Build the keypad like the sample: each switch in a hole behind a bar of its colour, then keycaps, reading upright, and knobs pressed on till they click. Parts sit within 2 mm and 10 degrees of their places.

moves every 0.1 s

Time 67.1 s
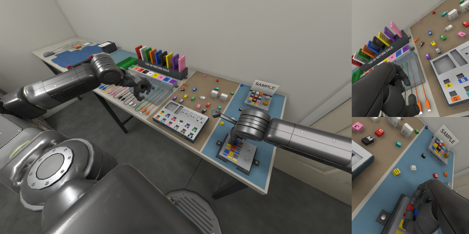C551 R553625309490599488558516580004t518533607i518559608m506544567r490541559l479540554e605563245 L456599359500600500456500410010t518471606i518435608m506457574r490460566l479461559e379557293 E537546

Rt500499500i500501500r500499500l500500501
R500499499501500501500t500498500i500502500r500499500l500499501
R500498500t500497500i500502500
R500496500t500496500i500505500m500500502r500500501l500500501
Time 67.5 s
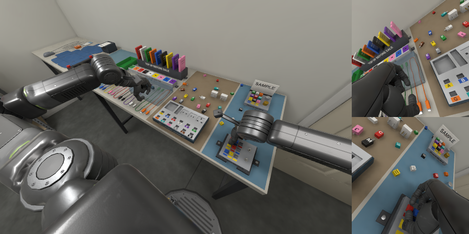C551 R553625309488599489558516580006t518531607i518560608m506544567r490540559l478540554e606563244 L456599359500600500456500410010t518471606i518435608m506457574r490460566l479461559e379557293 E537546

R501491499t500498500i499505500m500499504r500500503l501500502
R502487500500499500500m500500505r500500504l500500503e501489500
R508484504500490500500m500500505r500500504
R516484511500479499500l500500502
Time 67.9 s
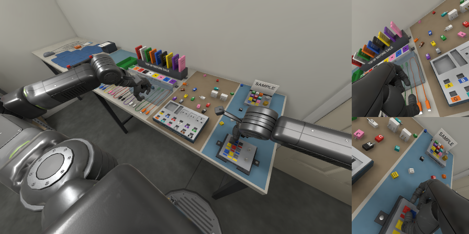C551 R554621310488599489557516581011t518529607i517565608m506544571r490540563l478540557e607560244 L456599359500600500456500410010t518471606i518435608m506457574r490460566l479461559e379557293 E537546

R525489516499468499500r500500502
R530495520499461499500m500500501r500500502l501500501
R532501522500458499500m500500501l501500501
R532504522501457499500
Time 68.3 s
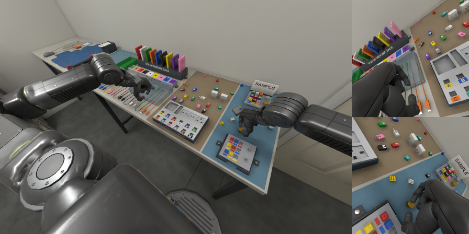C551 R565618318497599483509517598011t518529607i517565608m506544574r490540566l479540558e611559238 L456599359500600500456500410010t518471606i518435608m506457574r490460566l479461559e379557293 E537546

R531507520501459499500l500499501
R528510518501462499500e496511504
R522513514501469499500e493512509
R516514510501477499500e493512508
